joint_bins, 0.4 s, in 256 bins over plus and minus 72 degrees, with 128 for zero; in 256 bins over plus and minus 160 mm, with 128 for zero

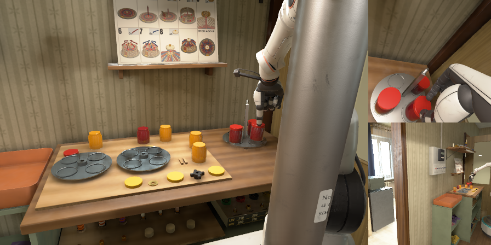R joints 25 15 102 -26 33 19, 642 -283 119, 0 0 -100, 78 -63 0, 14, tips 21 42 177, 22 90 178, 10 64 89, -14 61 79, -31 60 72. Torso joints 469. Base. Camera -219 321 443, 90 -28 -32, -30 -96 1

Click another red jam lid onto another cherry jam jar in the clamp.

128 130 129 126 124 132 0 128 128 128 128 128 128 128 128 128 128 128 128 128 128 128 128 128 128 128
